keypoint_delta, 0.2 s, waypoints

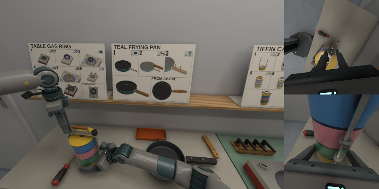R -297 637 419, -84 50 23, 27 0 96, 115. L -364 414 429, 0 100 0, -44 0 90, 35. Base. Head 5 28. Camera 663, 0 47 88, 100 0 0

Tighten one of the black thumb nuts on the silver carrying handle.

R500500500503500510497501490 L500502500500499500500499500 B500500500
